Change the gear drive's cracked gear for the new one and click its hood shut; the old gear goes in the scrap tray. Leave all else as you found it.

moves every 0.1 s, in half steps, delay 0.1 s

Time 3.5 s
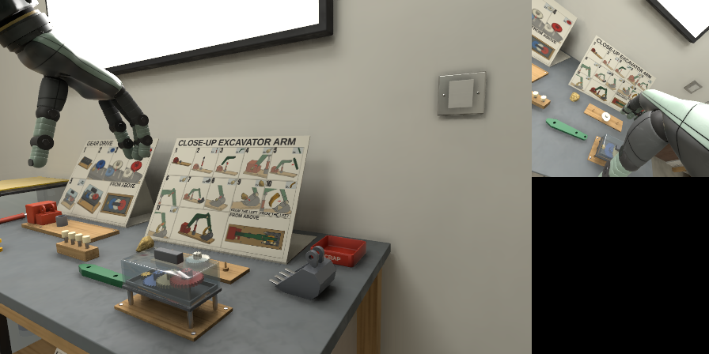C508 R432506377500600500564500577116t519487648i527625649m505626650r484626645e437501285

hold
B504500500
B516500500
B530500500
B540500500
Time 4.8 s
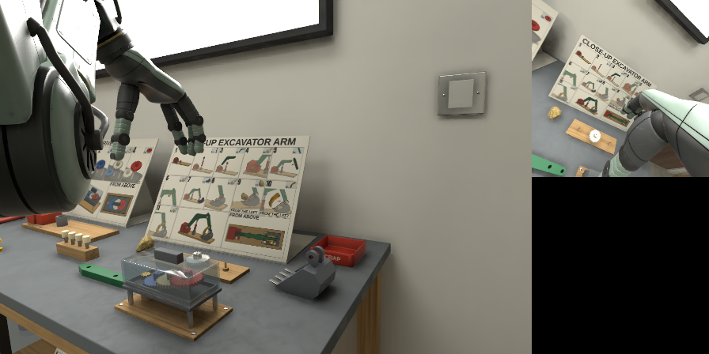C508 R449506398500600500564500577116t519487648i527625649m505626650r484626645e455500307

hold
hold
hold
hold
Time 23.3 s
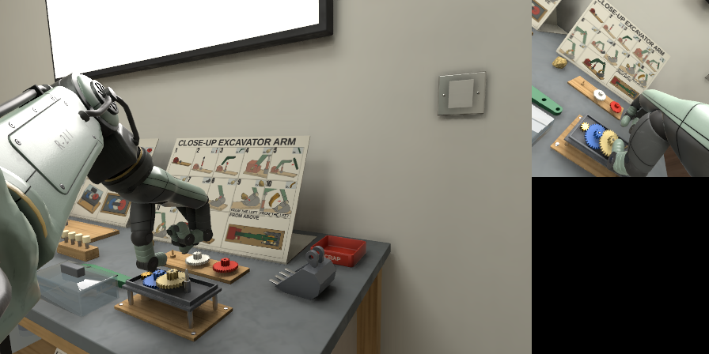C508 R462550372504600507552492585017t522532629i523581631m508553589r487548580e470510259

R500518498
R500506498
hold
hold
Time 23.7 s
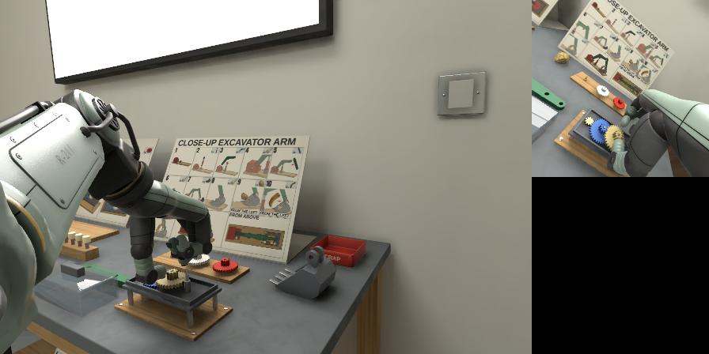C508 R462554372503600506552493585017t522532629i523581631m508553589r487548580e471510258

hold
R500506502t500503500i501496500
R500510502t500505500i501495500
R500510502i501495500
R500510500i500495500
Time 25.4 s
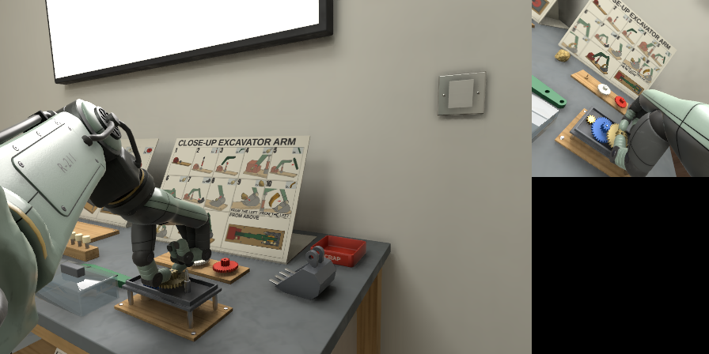C508 R462556372503600506552493585002t522540628i525568630m508553585r487548576e471510258

R500498500m500500496r500500497
R500486500t501507497m500500496r500501497
R502468500r500501497
R504444502m500500497r500501497
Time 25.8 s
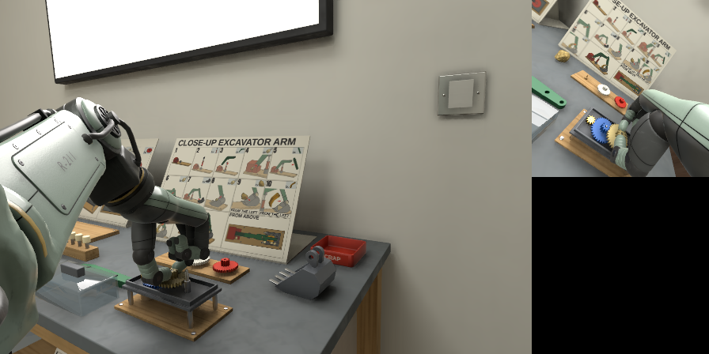C508 R462555372503600506552493585002t522540628i524567631m508553580r487549572e471510258

R512424507498498500500
R535430520498492500500m500501498r500501498
R558450535500486500500
R576474544500482500500
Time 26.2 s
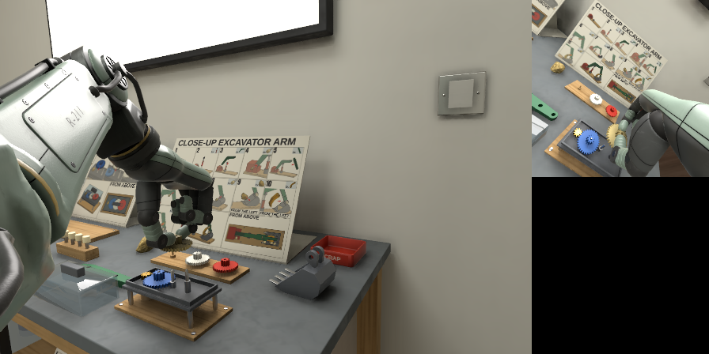C508 R466541374503600506550493587002t522540628i524567631m508553577r487550569e469511262

R583490549500478500500r500502499
R587498549500476498500
R589500549500476498500
R589500551502476500500
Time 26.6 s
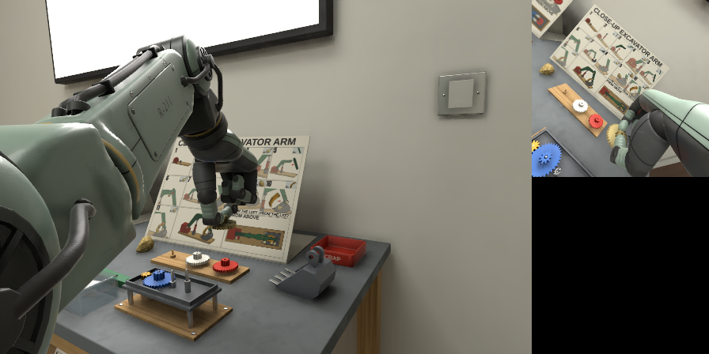C508 R484537384502600505535494594002t522540628i524567631m508554576r487552567e469510271

R591500553502476500500
R591500551502476498500
R591500551502476498500
R589500553500476500500
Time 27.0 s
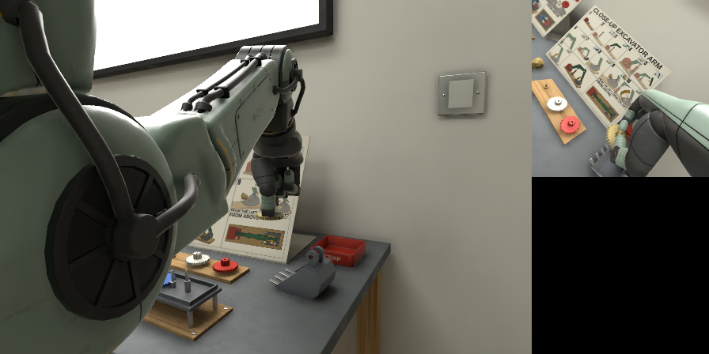C508 R504537396501600506516494599002t522540628i524567631m508554576r487552567e476508285

R589500553500476500500
R587500557502476498500
R583498559502478498500
R571498562500480500500
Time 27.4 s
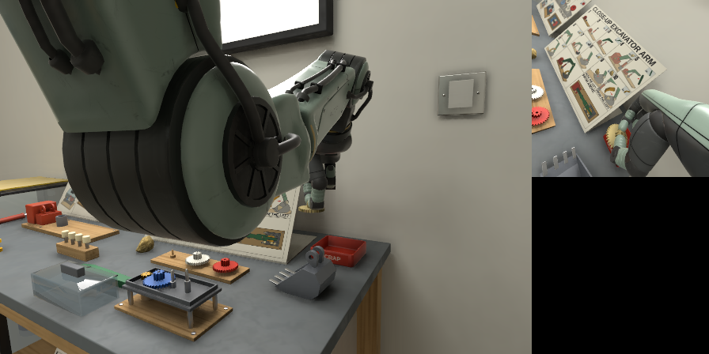C508 R524538408500600506497494600002t522540628i524567631m508554576r487552567e489501301

R554504563500480500500
R535528554502484498500
R518554541502488498500
R507576524502492500500
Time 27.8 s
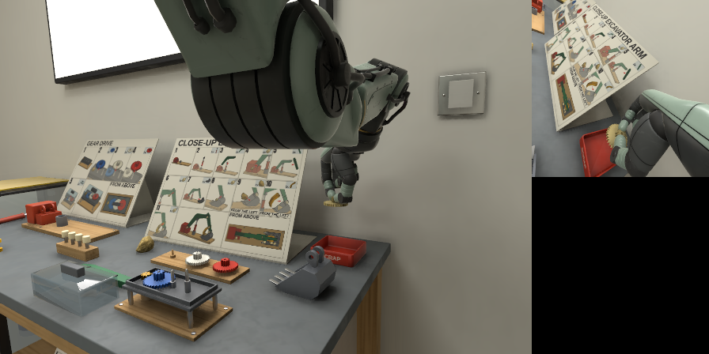C508 R537540422499600506482494598002t522540628i524567631m508554576r487552567e502490317

R501584512
R498572502
R496548500
R496524500
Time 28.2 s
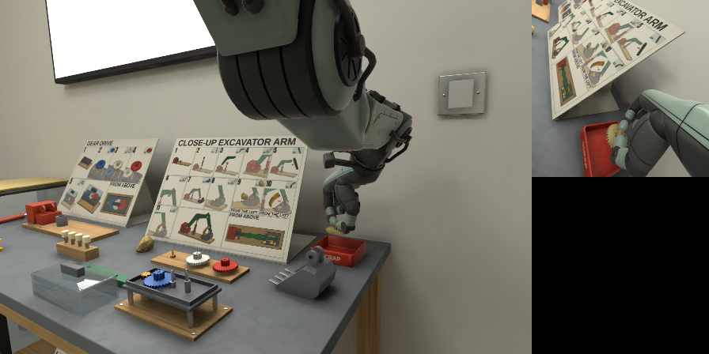C508 R538556425498600506478493597002t522540628i524567631m508554576r487552567e505485322

R496508500t501506498i501494497
Rt501503499i501496498m500500499
Rm500500501r500499501
R500500500t501503499r500499502
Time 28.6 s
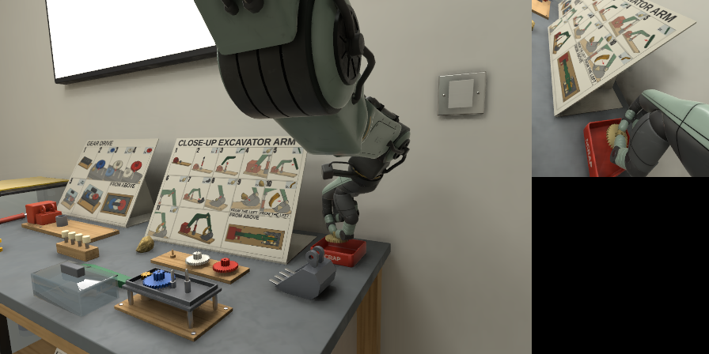C508 R538559425498600507478493597002t522540628i524567631m508554576r487552567e505484322

Rm500500502
hold
hold
R500508498498502498500
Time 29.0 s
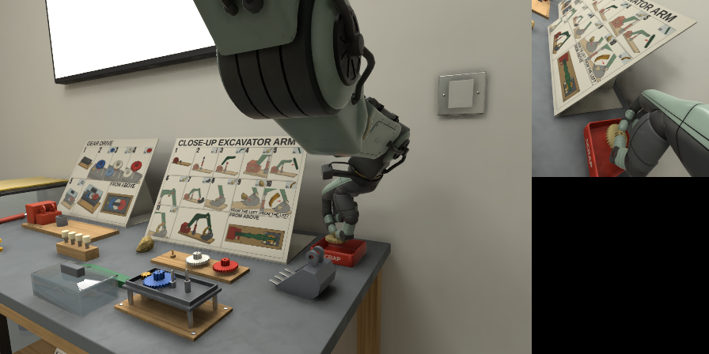C508 R538559425498600507478493597003t522539629i525567631m508554578r487551569e505485322

R498518498
R498526498500502500500
R500530498
R502526500
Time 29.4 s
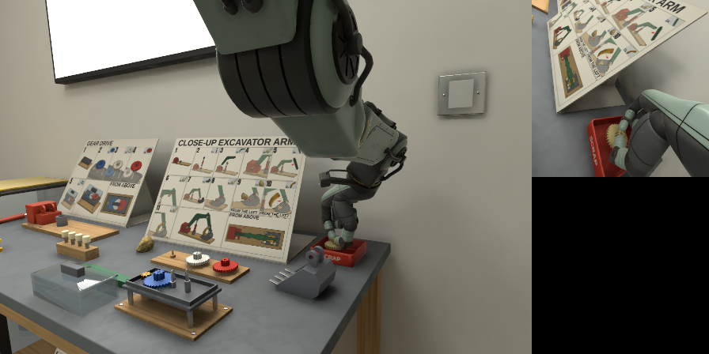C508 R537564425499600506480494598003t522539629i525567631m508554578r487551569e505484323

R500516500m500499501r500499501
R500508500
hold
Rm500500499r500501500
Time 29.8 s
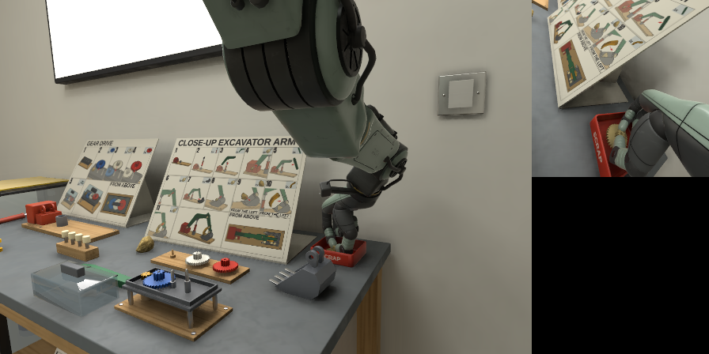C508 R537567425499600506480494598002t522539629i525567631m508553579r487550570e506483324

hold
Ri500497499
Rt500501500i500499500m500500501r500499500
R500498500t500499500i500501500
hold
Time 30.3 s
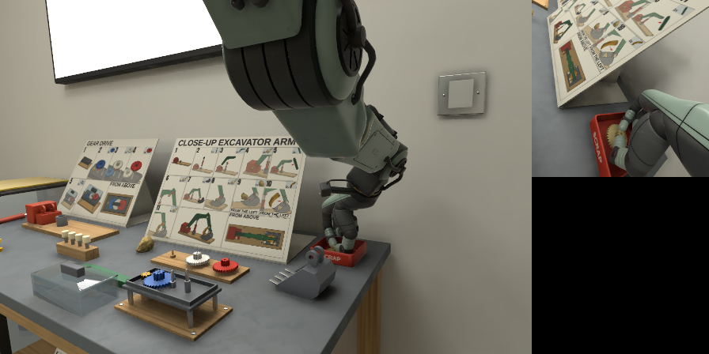C508 R538567425499600506480494598003t522539629i524568632m508553578r487551570e506483324

R500496500t500499499i500501499
Rt500499500
R500496498t500497500i500503500
R498484498t500494501i499508500m500499503r500499503
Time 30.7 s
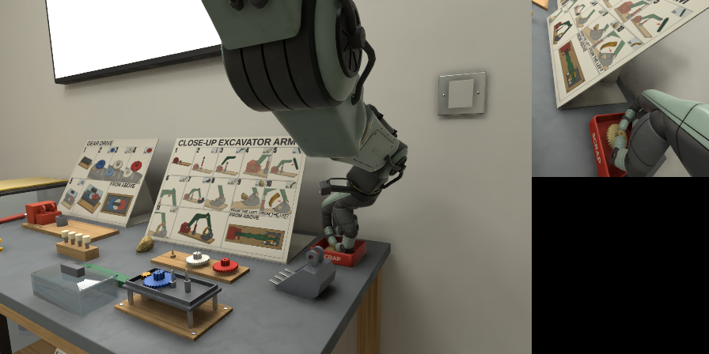C508 R538566425499600506480494598005t522537629i524569631m508553579r487550570e506483324

R498468500t500491501i498511499m500499507r500499506
R498444500t500495500m500500507r500499507
R498424498t500499499m500500506r500499506
R494418492498502500500t500502499i500501500m500500504
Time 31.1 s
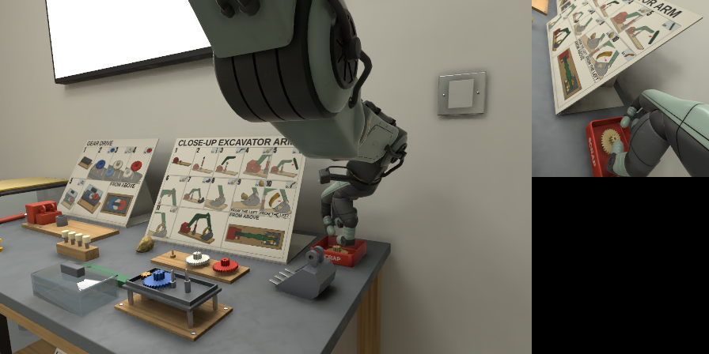C508 R537559425499600506480494598018t522529629i523580630m508552585r487549575e504486321

R491418485498504500500r500500502
R483430475500506502500t500501500
R474450460500514502500r500500501
R463470452498520500500m500500501
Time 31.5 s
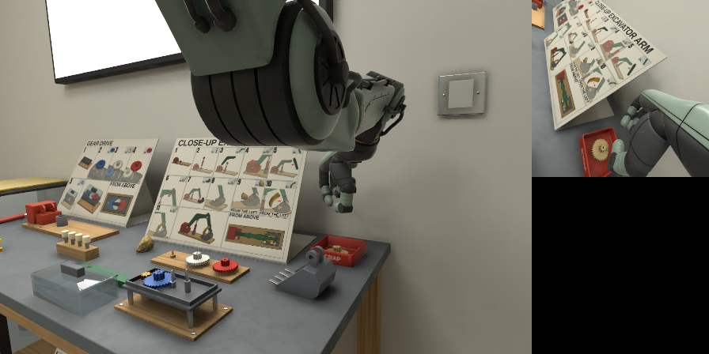C508 R535542421500600507483493598017t522531628i523581630m508552589r487548579e500491315

R437486454498524500500
R412496463498526502500
R397502478500528502500
R392502492500530500500
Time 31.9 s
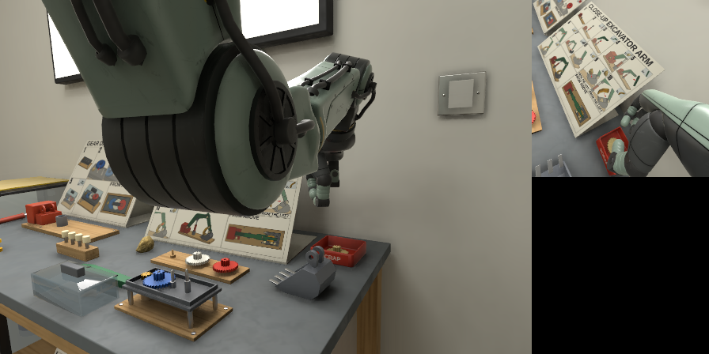C508 R522537411501600506501494600016t522531629i523581630m508552590r487548580e488501303

R394502502498530500500
R393502506498528500500
R393502508500528500500
R393502510500528500500
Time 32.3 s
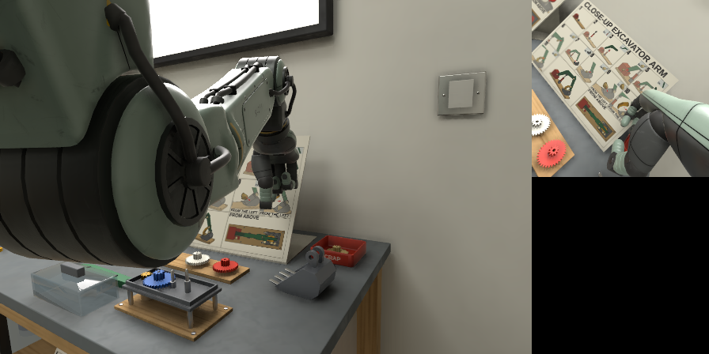C508 R498537411502600506524494597016t522531629i523581630m508552590r487548580e476505296

R395506510500528500500
R397516510500528500500
R409538511500524502500
R425560508500518502500
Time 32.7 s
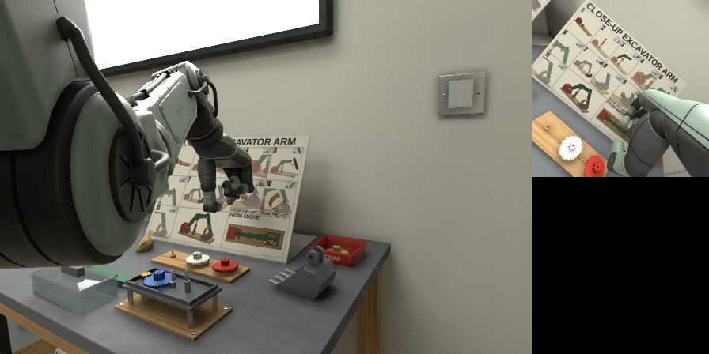C508 R475539413504600506545493589016t522531629i523581630m508552590r487548580e467505297

R450578503
R474584502500502500500
R492566500
R500540498
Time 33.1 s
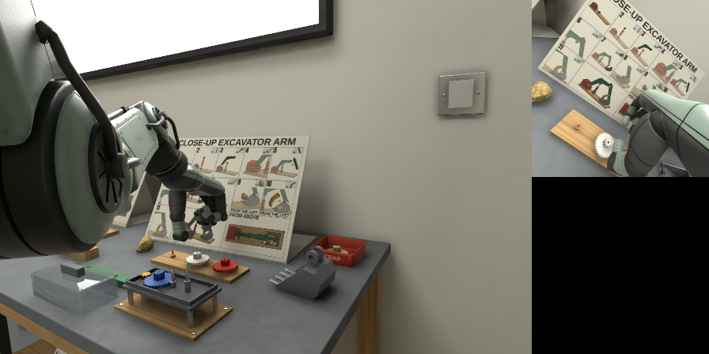C508 R463555414504600505552494585016t522531629i523581630m508552590r487548580e463504299

R502520498
hold
hold
R500500500
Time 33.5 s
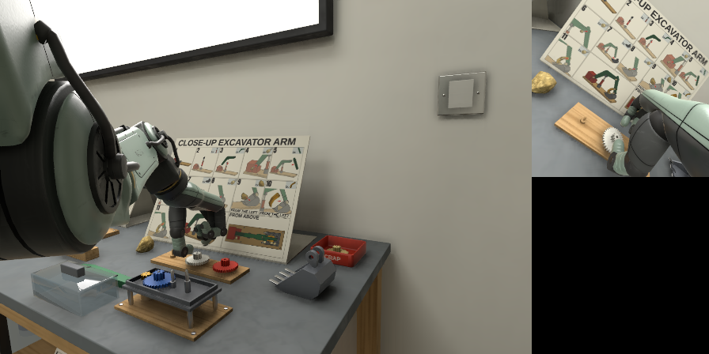C508 R463561414504600505552494585016t522531629i523581630m508552590r487548580e463505298

hold
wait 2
R500510500t500503500i500497500
R500518498t500505500i500495500
R500518498502500502500
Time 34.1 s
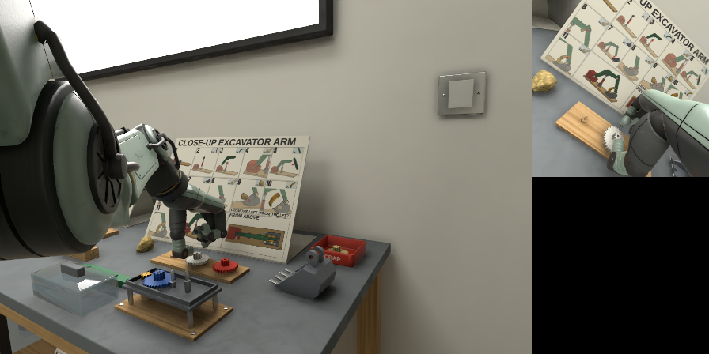C508 R463562414504600505552494585014t522533629i523579630m508552590r487548580e463505298

R500514500t500503500i500495500
R500508500i500495500
R500502500t500501500i501495500
Rt500502500i501495500
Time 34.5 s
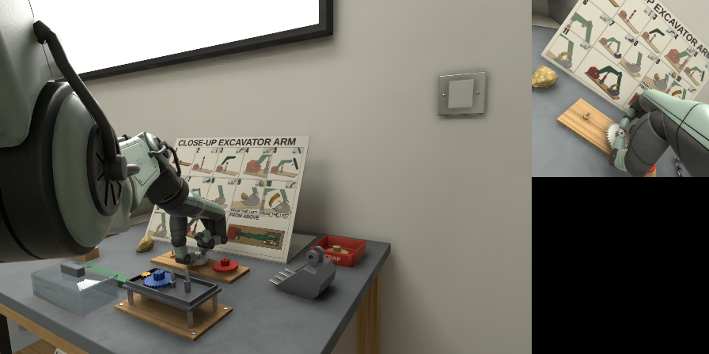C508 R463565414503600506552494585007t522537629i524573630m508552590r487548580e463505298

Rt500503500i501495500
Rt500503500i500495500
Rt500499500i500499500
Rt500502498i500498498m500500499r500500499
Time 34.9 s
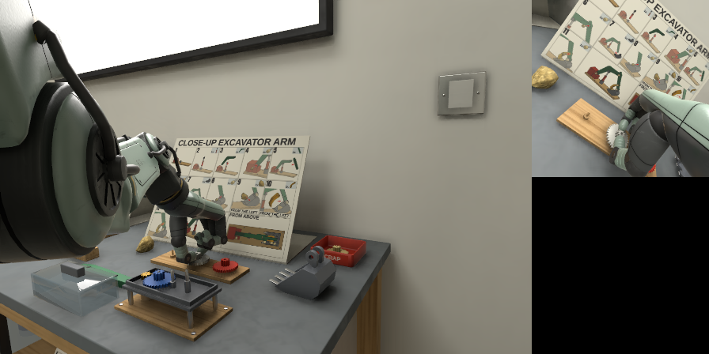C508 R463565414503600506552493585003t522539629i524568631m508552590r487548580e463505298

Rt501505497i501495497m500500496r500500496
Rt501507497i501494497
Rm500500496r500500496
Rt500507498i501493497m500500496r500500497
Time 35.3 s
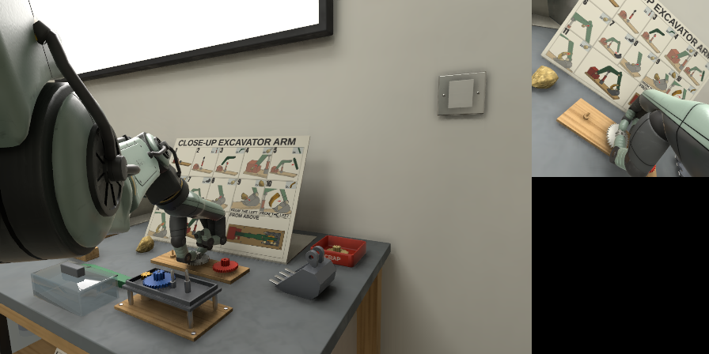C508 R463565414503600506552494585002t522540628i525568630m508552586r487548576e463505298

Rm500500496r500500497
R500498500t501507498m500500496r500500497
R500486500m500500496r500501497
R500468498
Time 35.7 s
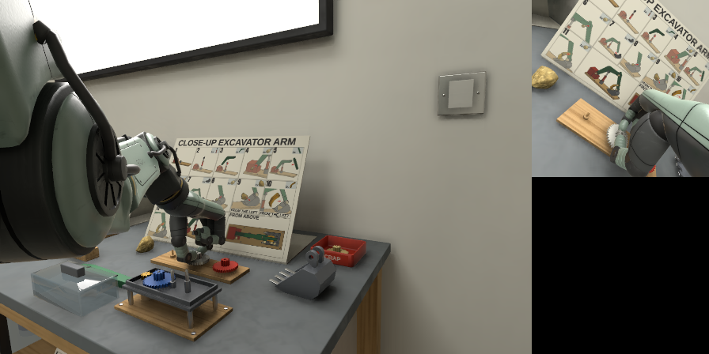C508 R463565414503600506552494585001t522540628i524568631m508552581r487548572e463505298

R500442492m500500497r500501497
R499422480
R499422456m500501498r500501498
R500436428498502498500
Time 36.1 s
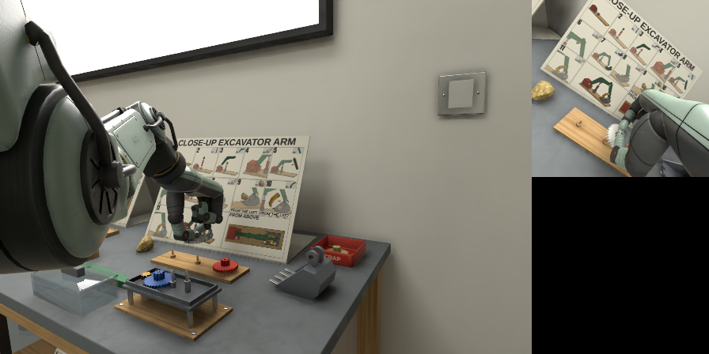C508 R463551411503600507552493585001t522540628i525568630m508552577r487550569e463506296

R499462408498504498500m500502499r499502499
R498486398496504500500
R500498396496506500500
R500502398496506498500
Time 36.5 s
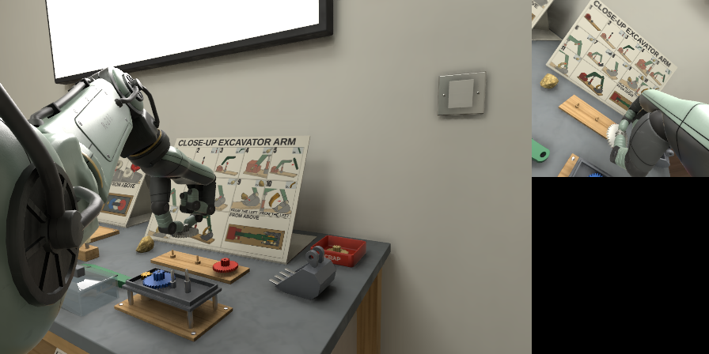C508 R463543390504600506554493584002t522540628i525568630m508554576r486552567e465509280

R499514412
R498526432498502500500
R498534460498502500500
R499532484
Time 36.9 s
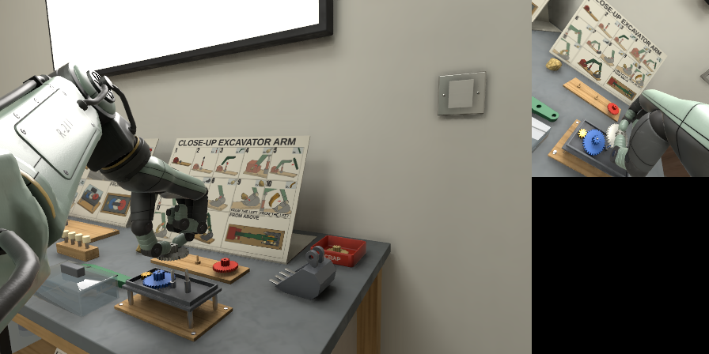C508 R462547373505600505557493582002t522540628i525568630m508554576r486552567e469511263

R500520496
hold
hold
hold
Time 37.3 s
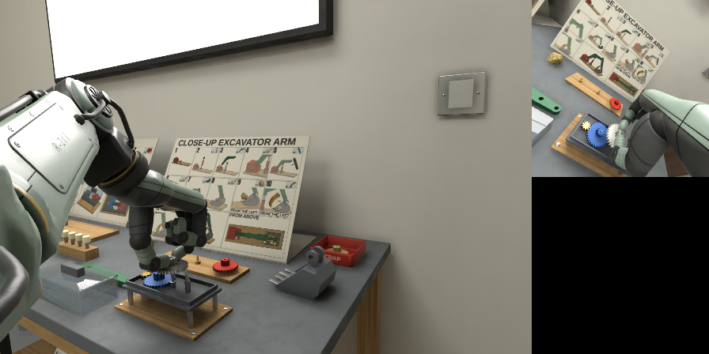C508 R462551372505600504557494582002t522540628i525568630m508554576r486552567e470510261

hold
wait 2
R500500500500500498500
R500500500500502496500
R498502502500502494500
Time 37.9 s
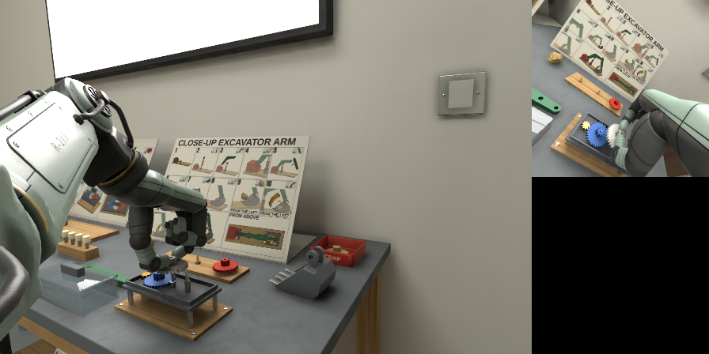C508 R463550372506600504557493582002t522540628i525568630m508554576r486552567e470510261

R498504502
R500506500
R500508498
R500510500
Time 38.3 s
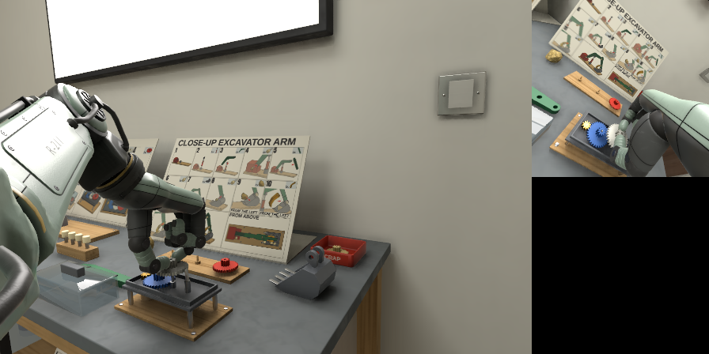C508 R462552372508600504557492582002t522540628i525568630m508554576r486552567e470511261

R500510500
R500510500
R500510500
R500510500
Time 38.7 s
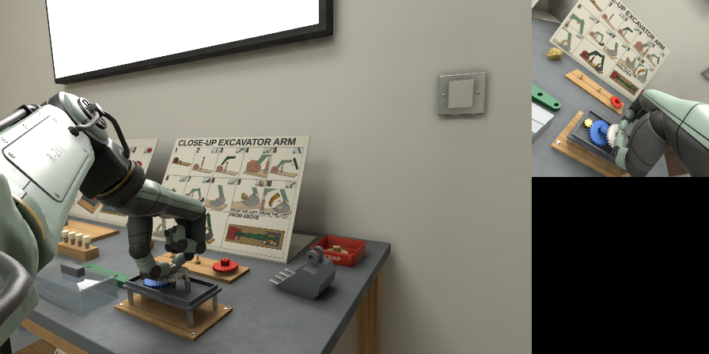C508 R462554372508600504557492582002t522540628i525568630m508554576r486552567e470510261

R500510500
R500508500
R500506500
hold
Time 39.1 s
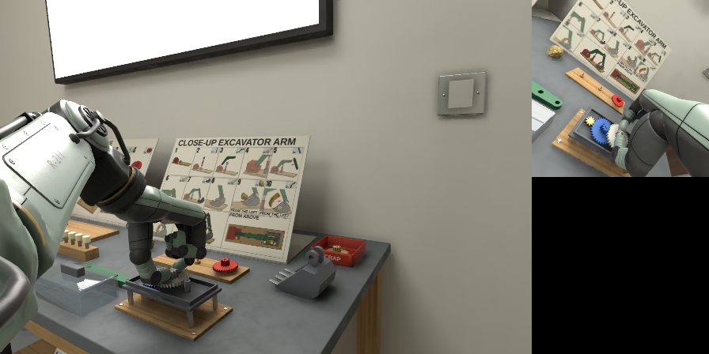C508 R462556372508600504557492582002t522540628i525568630m508554576r486552567e470510261

hold
hold
Rt501503499i501496498
R500498500t500499500i500499500
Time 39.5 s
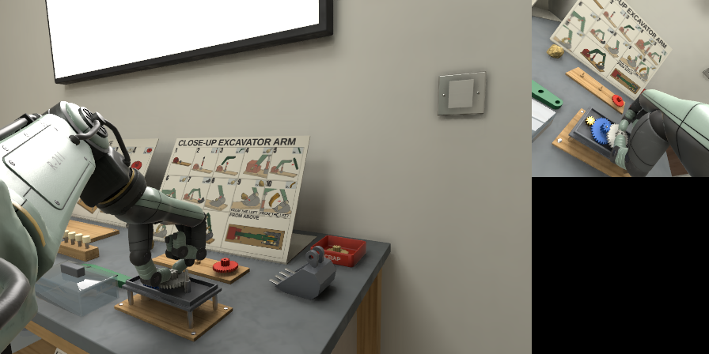C508 R462556372508600504557492582002t522540628i525568630m508554576r486552567e470510261

Ri500501500
R500498500
R500496500t500500499i500501500
R500494500t500499500i500501500
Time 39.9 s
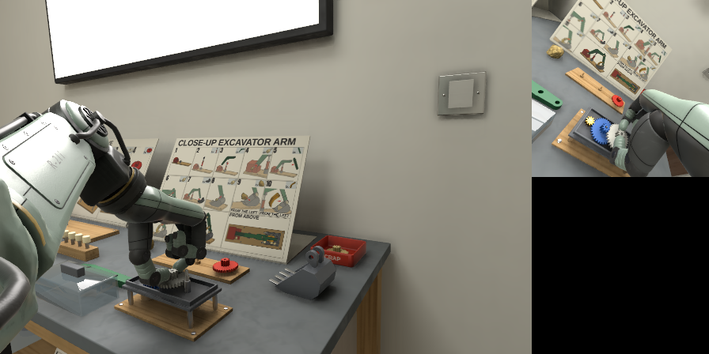C508 R462556372508600504557492582005t522538629i524569631m508554576r486552567e470510261

R500486500t500495501i499505499m500500501r500500501
R500474502t500491502i498512499m500499506r500498505
R505456512t500493500m500500507r501497508
R513446525500498500500t500497499i499506500m499500507r501497508
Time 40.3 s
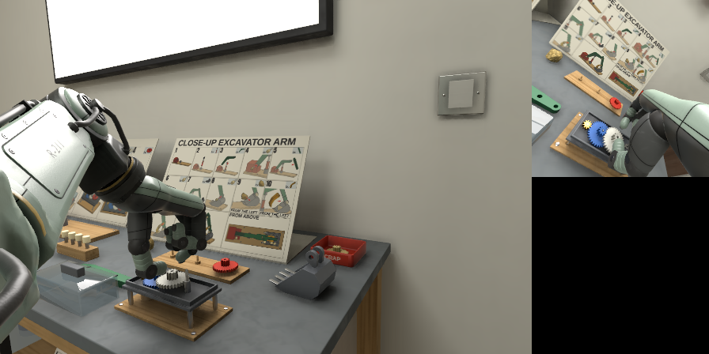C508 R463551373508600504557492582016t522531630i523578630m508554580r486550571e470511261

R525460550500496502500t500501499m499499506r500499506
R538480574500496502500m500499505r500500504
R545492587502496504500m500499504
R545500587502494504500
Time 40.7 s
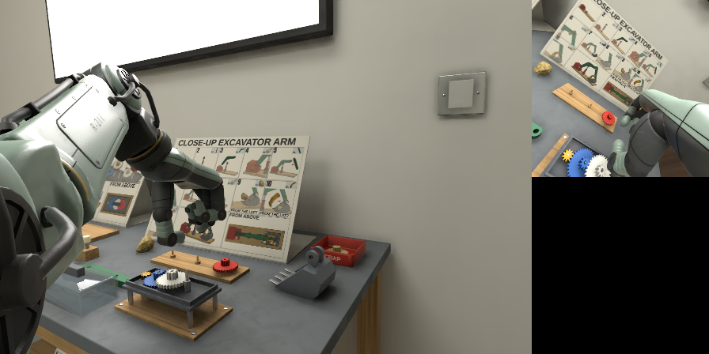C508 R469544385506600505555493583017t522531629i523581630m508553588r487549579e467510271

R543518581502494502500r500500501
R538536572502496502500m500500501
R525556550
R514570527
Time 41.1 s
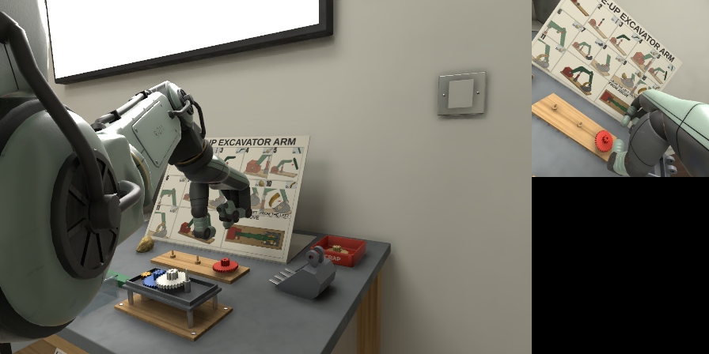C508 R478549402503600505552494585017t522531629i523581630m508552589r487549580e468508286

R506560508
R500538500
R498518498
hold
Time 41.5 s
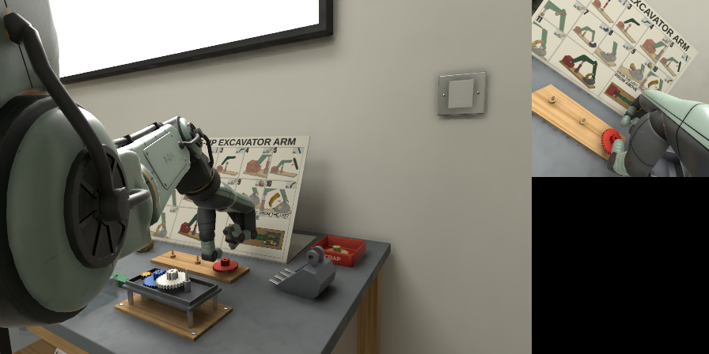C508 R479560404504600505552494585017t522531629i523581630m508552590r487549580e468508288

R500502500
hold
hold
hold
R500510498t500503500i500497500
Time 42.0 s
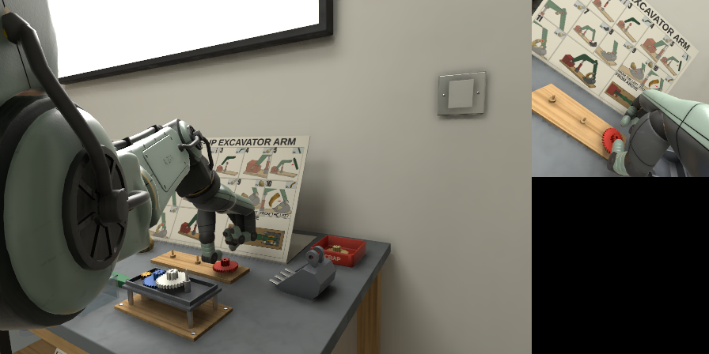C508 R479561405504600505552493585017t522531629i523581630m508552590r487549580e468508287

R500520498t500505500i500495500
R500522498
R500516498i500495500
R500508498i500495500
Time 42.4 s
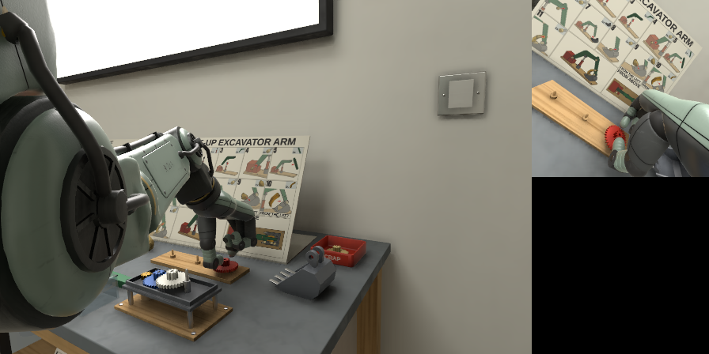C508 R479564404504600505552493585011t522535629i523577630m508552590r487549580e468508287

R500502500t500501500i500495500
Rt500502500i500495500
Rt500503500i500495500
Rt500503500i500495500
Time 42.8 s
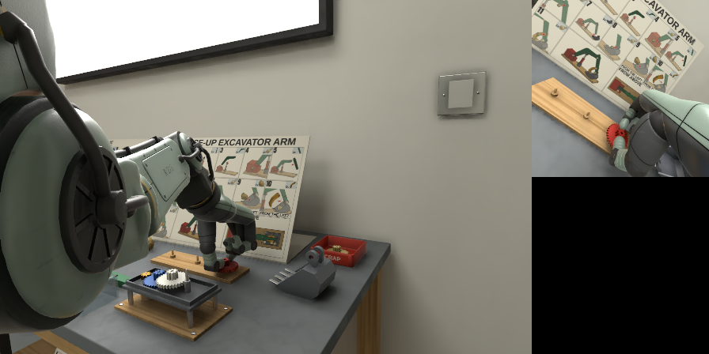C508 R479565404504600506552493585006t522537629i524571631m508552590r487549580e468508287

Rt500504500i500499500
Rt500500499i500498499
Rt501503498i501496497m500500498r500500498
Rt501505497i501493496m500500496r500500496
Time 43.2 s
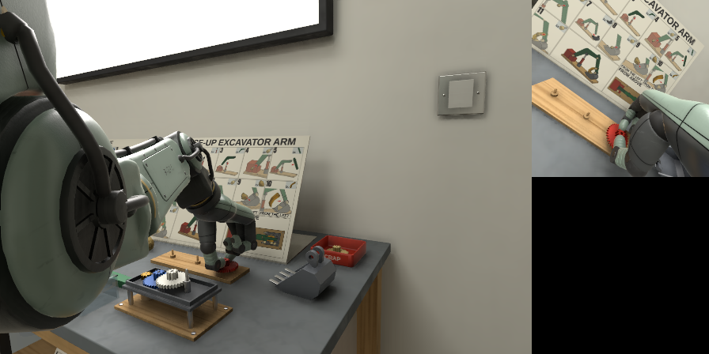C508 R479565404504600506552493585003t522540629i524569631m508552590r487549580e468508287

Rt501506497
Rt501507497i501493497m500500496r500500496
Rm500500496r500500497
R500498500m500500496r500500497
